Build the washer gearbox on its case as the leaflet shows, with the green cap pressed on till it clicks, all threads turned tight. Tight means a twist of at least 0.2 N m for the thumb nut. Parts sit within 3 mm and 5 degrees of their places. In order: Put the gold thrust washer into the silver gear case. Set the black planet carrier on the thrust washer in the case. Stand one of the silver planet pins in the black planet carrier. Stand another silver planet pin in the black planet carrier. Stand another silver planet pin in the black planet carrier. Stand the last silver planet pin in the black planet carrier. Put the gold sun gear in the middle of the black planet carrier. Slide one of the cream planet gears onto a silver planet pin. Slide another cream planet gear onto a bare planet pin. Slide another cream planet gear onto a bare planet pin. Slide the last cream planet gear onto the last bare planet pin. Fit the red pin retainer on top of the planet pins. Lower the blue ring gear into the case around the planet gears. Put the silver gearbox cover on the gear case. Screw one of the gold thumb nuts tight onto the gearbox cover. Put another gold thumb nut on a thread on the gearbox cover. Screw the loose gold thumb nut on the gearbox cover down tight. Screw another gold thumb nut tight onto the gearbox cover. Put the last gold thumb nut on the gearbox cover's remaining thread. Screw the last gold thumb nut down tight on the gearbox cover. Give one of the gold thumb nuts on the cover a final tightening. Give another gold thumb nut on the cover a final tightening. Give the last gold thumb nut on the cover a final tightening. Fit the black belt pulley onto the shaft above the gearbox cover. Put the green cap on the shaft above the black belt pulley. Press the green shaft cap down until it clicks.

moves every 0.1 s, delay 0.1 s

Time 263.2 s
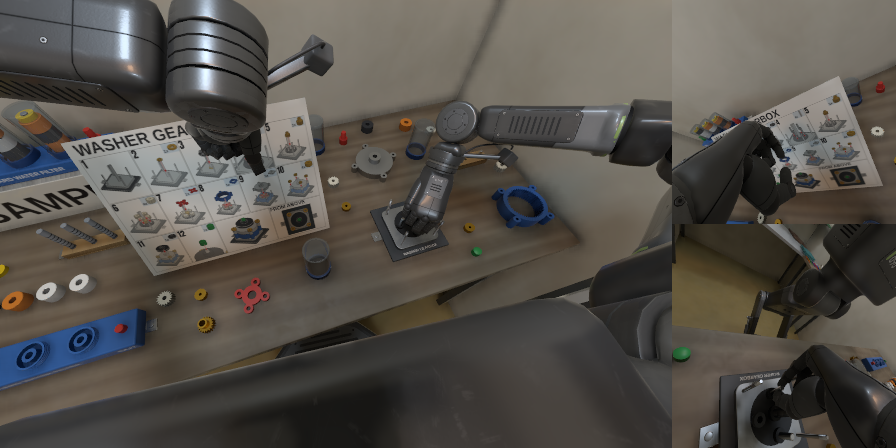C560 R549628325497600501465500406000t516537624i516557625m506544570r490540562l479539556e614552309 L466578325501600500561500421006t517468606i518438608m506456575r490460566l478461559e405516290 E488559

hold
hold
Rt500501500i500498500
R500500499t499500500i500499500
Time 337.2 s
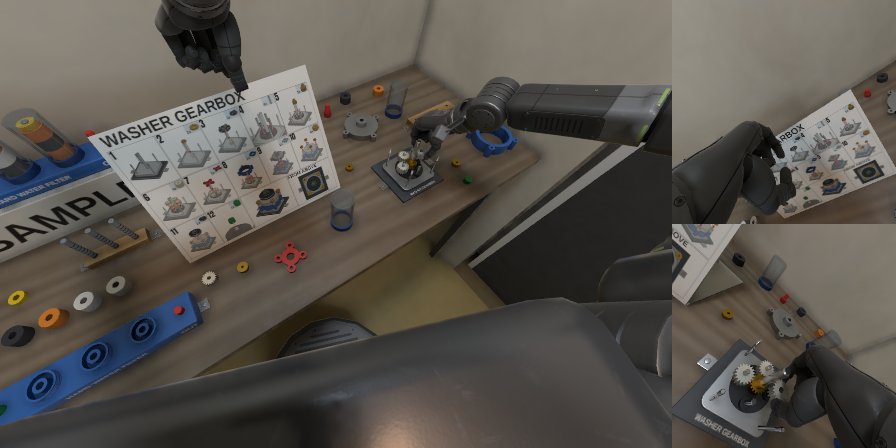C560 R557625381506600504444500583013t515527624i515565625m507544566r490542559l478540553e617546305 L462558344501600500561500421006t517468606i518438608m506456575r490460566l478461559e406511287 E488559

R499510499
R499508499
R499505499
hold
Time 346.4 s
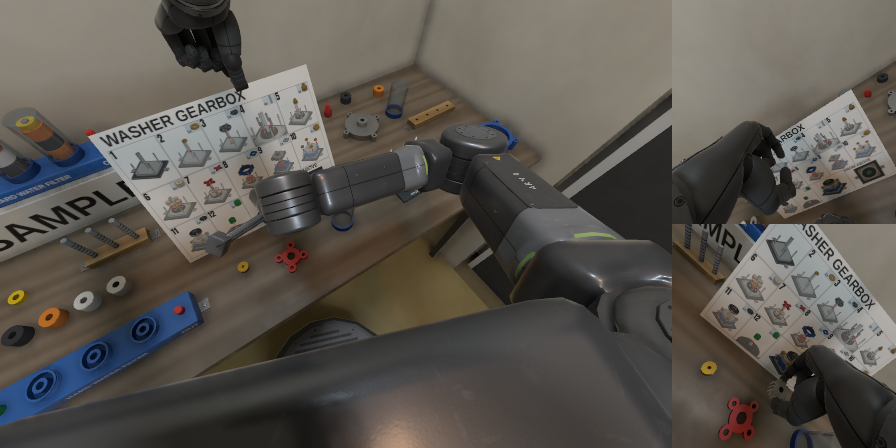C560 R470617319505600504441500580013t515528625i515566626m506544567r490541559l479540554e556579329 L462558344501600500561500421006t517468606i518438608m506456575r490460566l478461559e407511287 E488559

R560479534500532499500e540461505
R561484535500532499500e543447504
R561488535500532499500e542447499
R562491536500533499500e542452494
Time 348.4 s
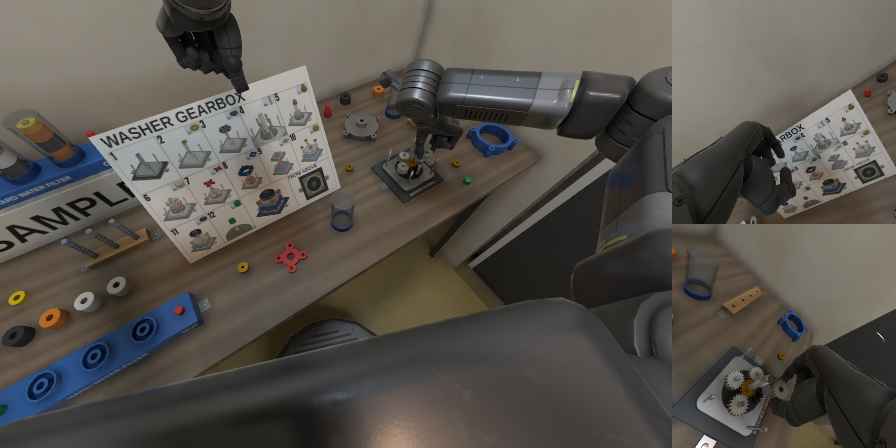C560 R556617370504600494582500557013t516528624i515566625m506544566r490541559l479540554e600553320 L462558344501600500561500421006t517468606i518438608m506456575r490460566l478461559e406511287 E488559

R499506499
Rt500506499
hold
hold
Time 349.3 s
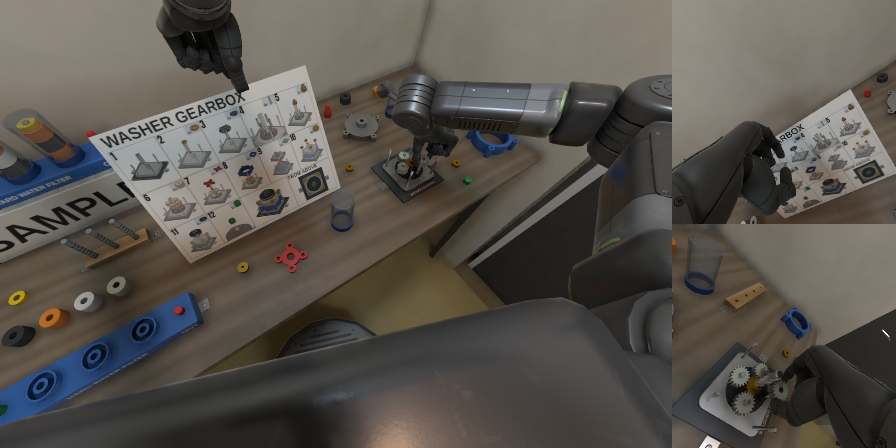C560 R556621370504600494582500557013t516527624i515566625m506544566r490541559l479540554e600555320 L462558344501600500561500421006t517468606i518438608m506456575r490460566l478461559e406511287 E488559

R499498499
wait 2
R499501499t499507499i501494499
R498504499
R498506499e496500503
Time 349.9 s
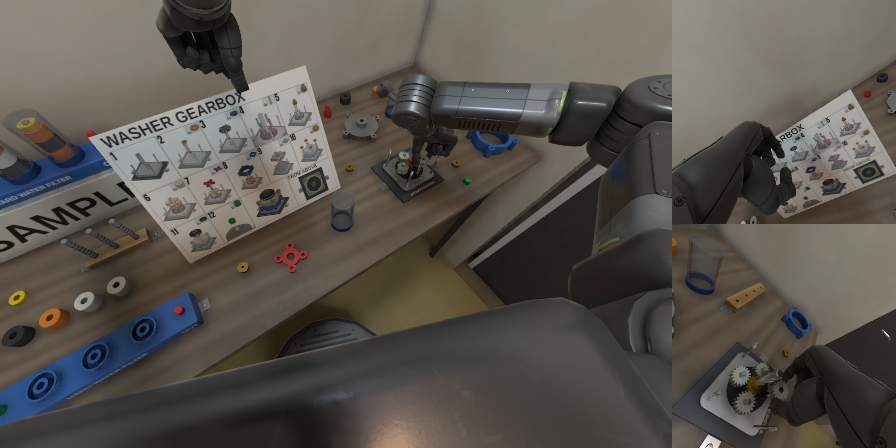C560 R556622370504600494582500557013t515527625i515566626m506544566r490541559l479540554e600555320 L462558344501600500561500421006t517468606i518438608m506456575r490460566l478461559e406511287 E488559

R499505499
R499504499
R499504499
hold
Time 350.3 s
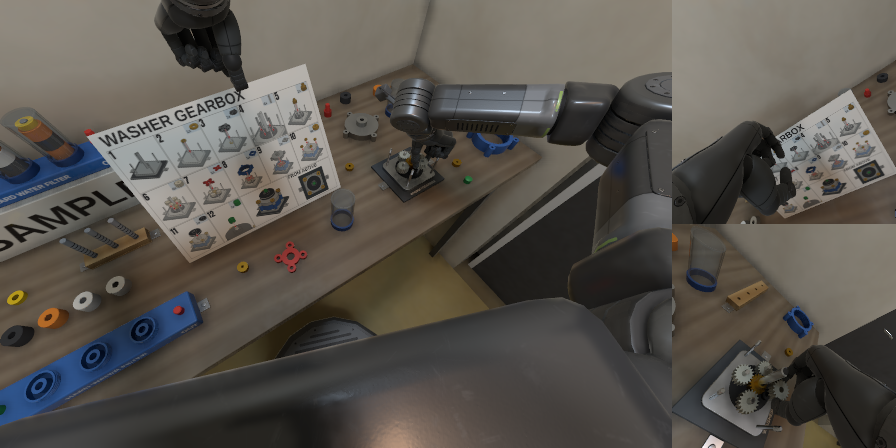C560 R556623370504600494582500557013t515528625i515566626m506544566r490541559l479540554e599555321 L462558344501600500561500421006t517468606i518438608m506456575r490460566l478461559e406511287 E488559

hold
hold
R499502499
R499506499
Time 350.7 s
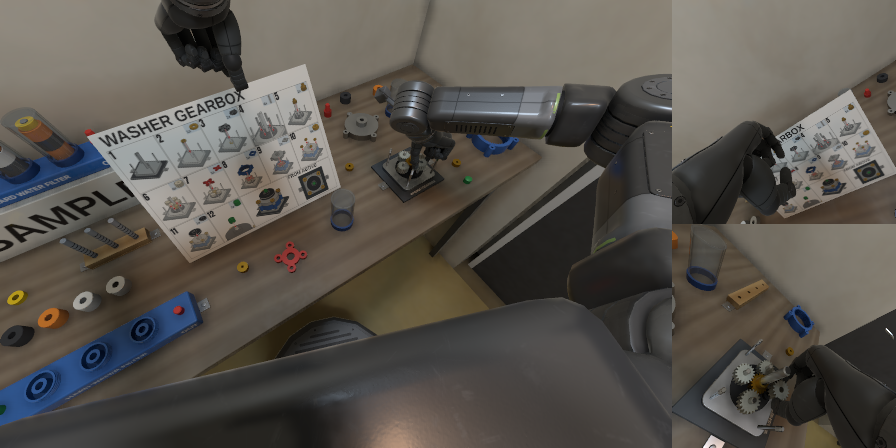C560 R556624370504600494582500557013t515528625i515566626m506544566r490541559l479540554e599555321 L462558344501600500561500421006t517468606i518438608m506456575r490460566l478461559e406511287 E488559

R500510499
R500510499
R499508498
R499506498t502507498
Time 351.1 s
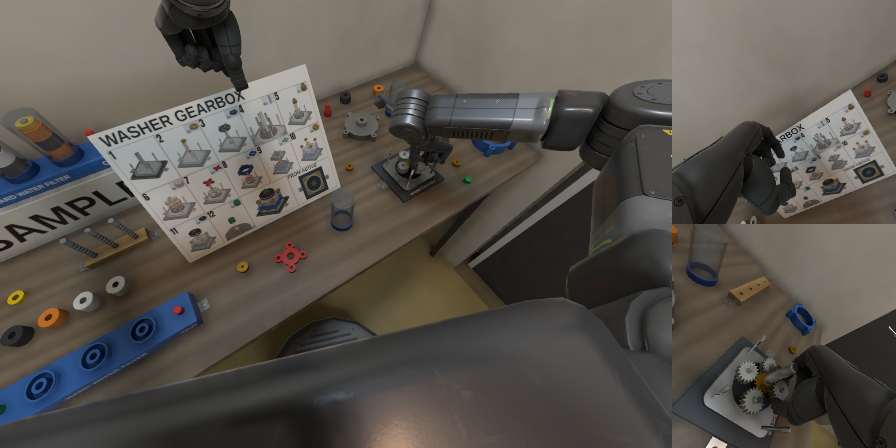C560 R556628370504600494582500557013t515528625i515566626m506544566r490541559l479540554e598557321 L462558344501600500561500421006t517468606i518438608m506456575r490460566l478461559e406511287 E488559

hold
hold
hold
Rt500505499i500495499
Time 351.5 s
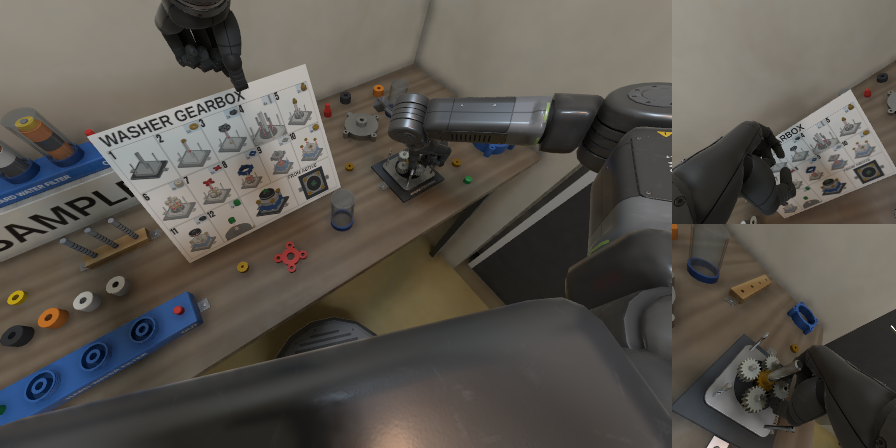C560 R556630370504600494582500557012t516528624i515566626m506544566r490541559l479540554e598558321 L462558344501600500561500421006t517468606i518438608m506456575r490460566l478461559e406511287 E488559

R499499500t500502500i500498500
Rt500499500i500501500
R499498499t500499500i500501500
R500492498t500498500i500502500
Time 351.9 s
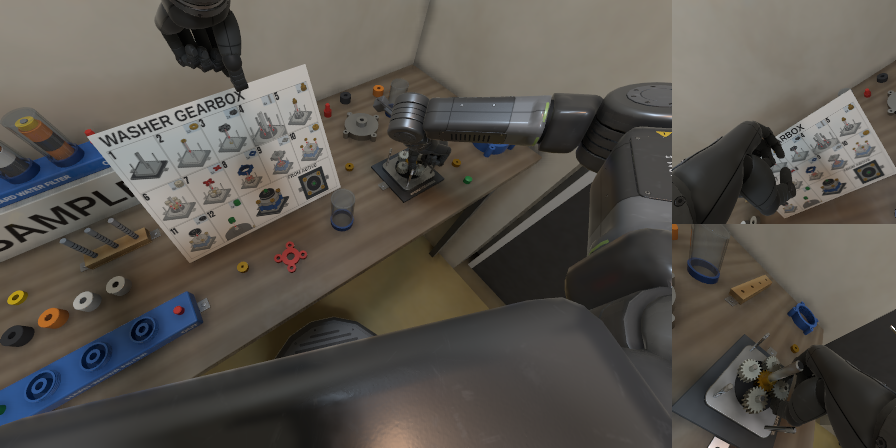C560 R555630370504600494582500557014t515527625i515568626m506544566r490541559l479540554e598558321 L462558344501600500561500421006t517468606i518438608m506456575r490460566l478461559e406511287 E488559

R500484499t500498500i500502500
R500474499t500495500i500505500m500500501r500500501l500500501
R499469499i500504500m500499503r500499503l500500502
R499471498i500502500m500499504r500499505l500500503e501486500
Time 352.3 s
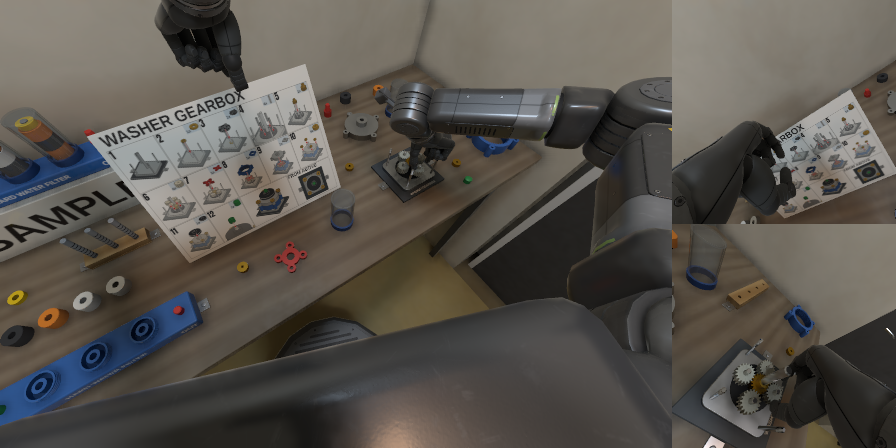C560 R556623370504600494582500557020t515523625i515572626m506544567r490541560l478540554e599556321 L462558344501600500561500421006t517468606i518438608m506456575r490460566l478461559e406511287 E488559

R499476499m500500506
R499486499i500499499m500500505l500500502
Rm500500502r500500502
Rm500500502l500500501
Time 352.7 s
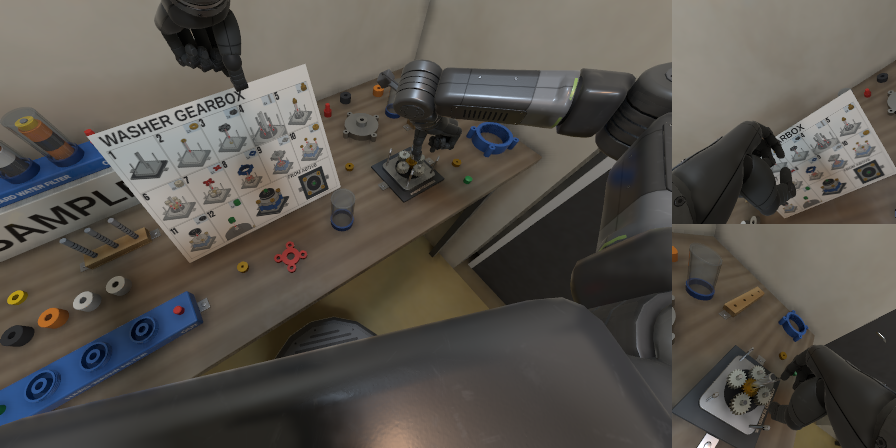C560 R556616370504600494582500557022t515521625i515572625m506543573r490540564l478540558e600552320 L462558344501600500561500421006t517468606i518438608m506456575r490460566l478461559e406511287 E488559

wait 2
Rt500499500i500502501
Rt500492501i500510502l501499501
Rt500481501i500521501
Rt500473499i500527498
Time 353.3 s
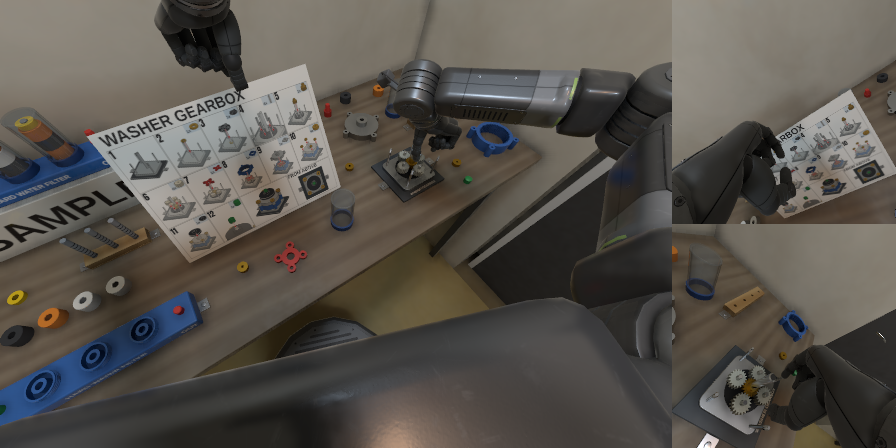C560 R556616370504600494582500557030t515516625i515580627m506543574r490540566l478540559e600552320 L462558344501600500561500421006t517468606i518438608m506456575r490460566l478461559e406511287 E488559

Rt500475497i500521496
Ri500511497
hold
hold
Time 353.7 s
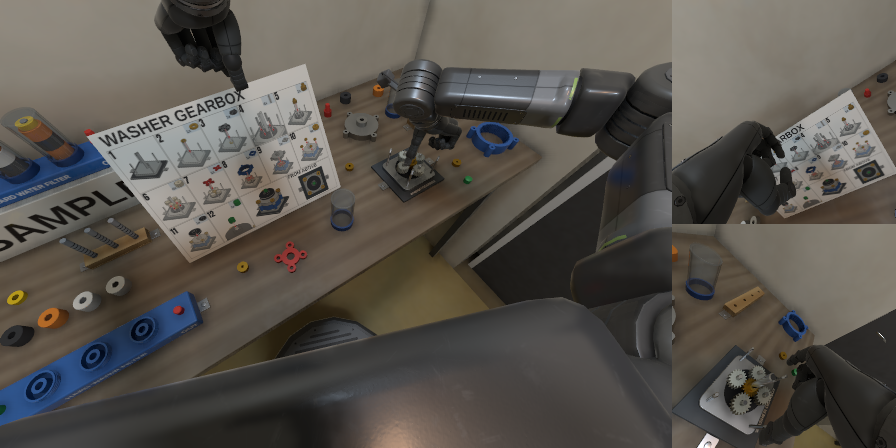C560 R556616370504600494582500557071t515489623i515605624m506543574r490540566l479539559e600552320 L462558344501600500561500421006t517468606i518438608m506456575r490460566l478461559e406511287 E488559

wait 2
R496490496500498500500t500510502i500489502
R491482492501495501500t500516502i500484501
R480478484503487502500t500515498i500484496
R470483476504480503500t500512493i500488489
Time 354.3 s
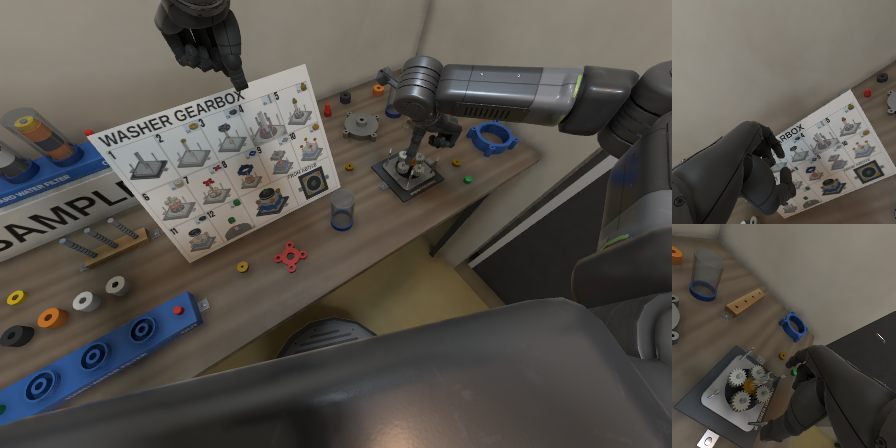C560 R555614370504600494581500558063t515493624i515598625m506543574r490540566l479539559e600551320 L462558344501600500561500421006t517468606i518438608m506456575r490460566l478461559e406511287 E488559

R459490469504472504500t500511486i501490485
R453497464504468505500t500509486i500497492e500500499
R450503462504466506500t500504491i500498494e500500500
R449504461503466507500t500502499i500497498m500500499
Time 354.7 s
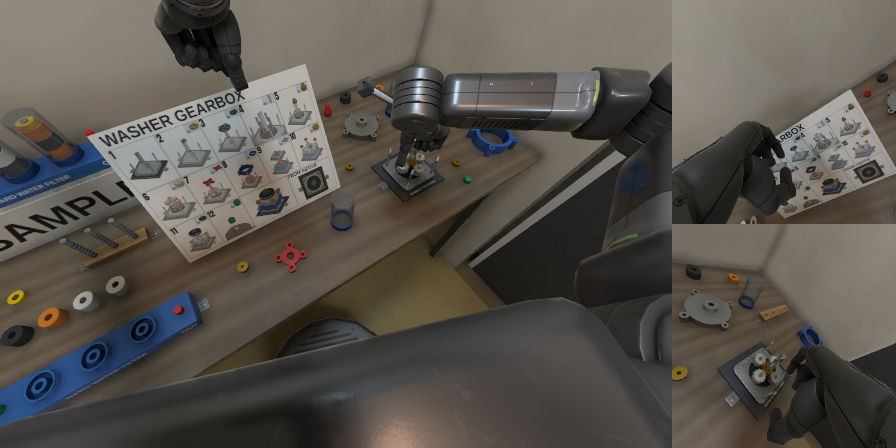C560 R543609361500600500562500579035t515512614i516580612m506543574r490540566l479539559e602550319 L462558344501600500561500421006t517468606i518438608m506456575r490460566l478461559e406511287 E488559

R449504462502466507500t500504501i501493498m500500497r500501498l500500499
R449505462501466508500t500500499i500500499m500501500r500501500l500500501
R450505463501466508500m500500501r500500501l500500501e493505505
R449505462500465508500
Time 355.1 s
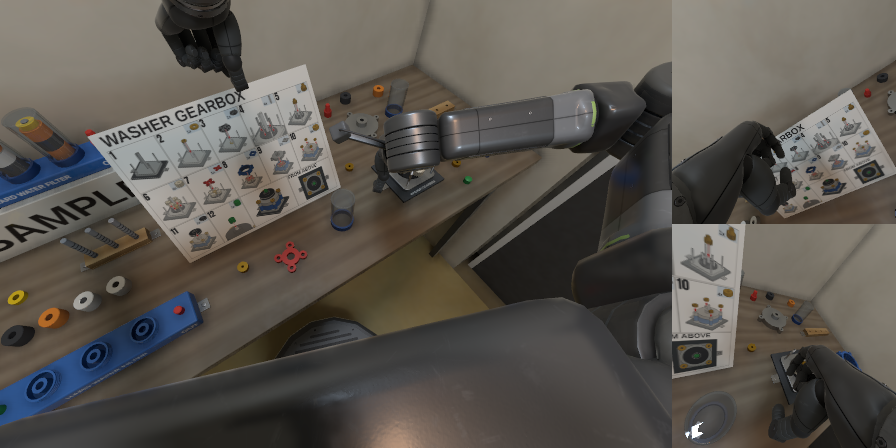C560 R524611347492600502522500598028t515516610i516575609m506543573r490540565l479539559e600552320 L462558344501600500561500421006t517468606i518438608m506456575r490460566l478461559e406511287 E488559

R450504463499465508500i500501500
R448504463498465508500
R449507464498466508500e483507510
R449511464497466508500
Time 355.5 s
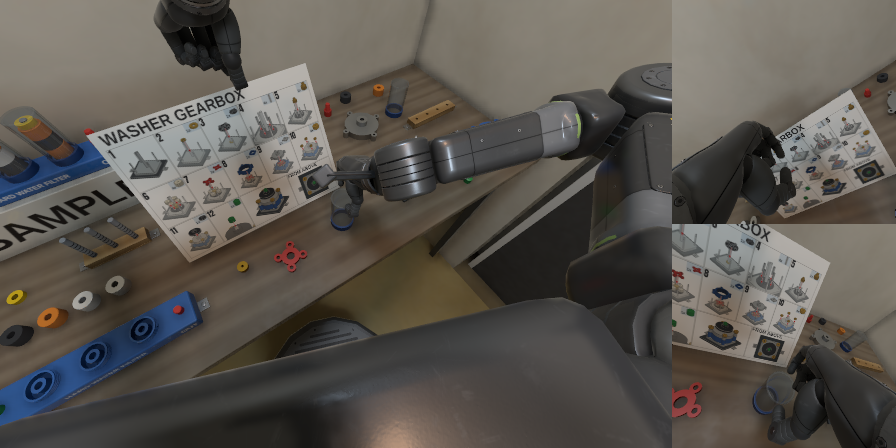C560 R505612332482598495476500597031t515515608i516579608m506544574r490540566l478539560e596554323 L462557344501600500561500421006t517468606i518438608m506456575r490460566l478461559e407510287 E488559

R452522467496467507500
R454534469495470506500
R462542475496475504500
R471544480497481503500e474525506
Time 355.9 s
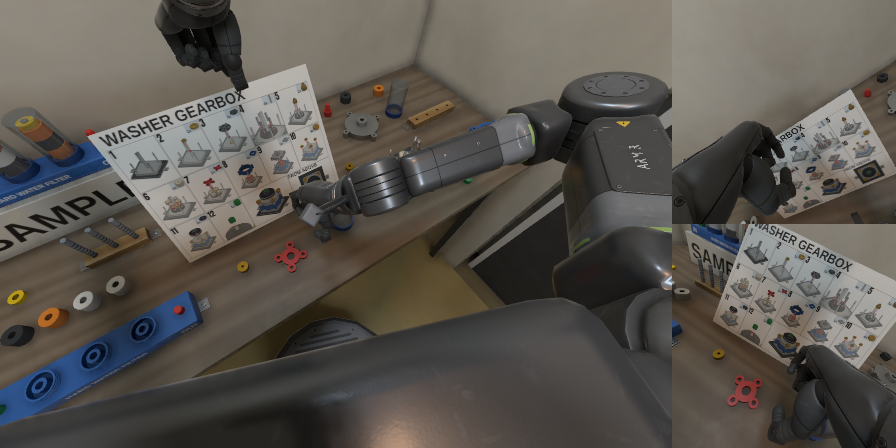C560 R486619318478596482437500577031t516515608i516579608m506544574r490540566l478539560e586560327 L462558344501600500561500421006t517468606i518438608m506456575r490460566l478461559e407511287 E488559

R480538486498486503500e480520503
R486529490498491502500
R493515495
R497506498500499500500
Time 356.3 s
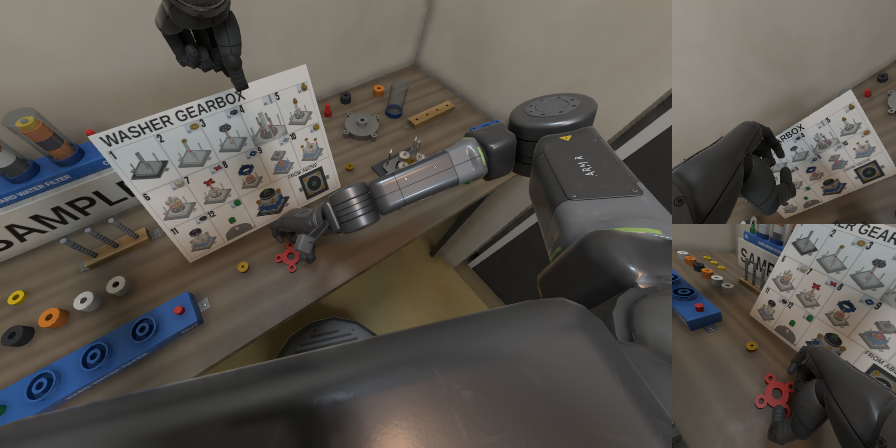C560 R475635310480594472419500559031t516515608i516579608m506544574r490540566l478539560e578568329 L462558344501600500561500421006t517468606i518438608m506456575r490460566l478461559e407511287 E488559

hold
R500499500
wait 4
R501500500
hold
